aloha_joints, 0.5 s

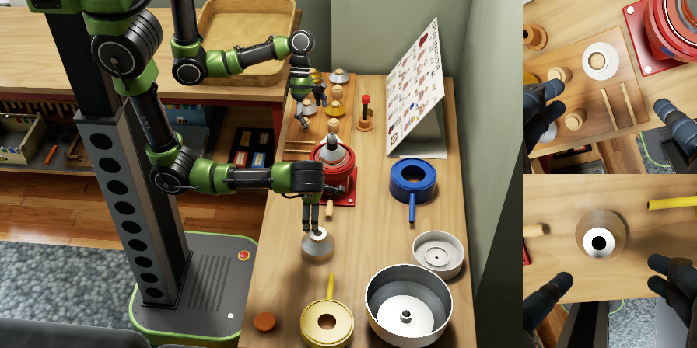R joints 6 0 103 41 -103 93, 473 -187 913, 0 0 -100, 0 -100 0, 71, tips 0 -45 145, 12 44 146, -12 44 146. L joints 10 -11 116 35 -110 61, 432 219 923, 27 3 -96, -40 -91 -14, 85, tips 0 52 146, 12 -51 147, -12 -51 147. Torso joints 735. Base. Camera 614 -1252 2190, -17 68 -72, 98 16 -9
[0.179, -0.189, 2.016, 0.617, -1.918, 1.064, 0.68, 0.000, 0.052, 0.146, 0.012, -0.051, 0.147, -0.012, -0.051, 0.147, 0.101, -0.005, 1.801, 0.722, -1.797, 1.630, 0.56, 0.000, -0.045, 0.145, 0.012, 0.044, 0.146, -0.012, 0.044, 0.146, 0.735, 0.000, 0.000, 0.000]

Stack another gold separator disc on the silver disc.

[0.348, -0.345, 2.088, 0.188, -1.822, 0.275, 0.68, 0.000, 0.052, 0.146, 0.012, -0.051, 0.147, -0.012, -0.051, 0.147, 0.101, -0.003, 1.798, 0.721, -1.796, 1.630, 0.57, 0.000, -0.045, 0.145, 0.012, 0.044, 0.146, -0.012, 0.044, 0.146, 0.735, 0.000, 0.000, 0.000]
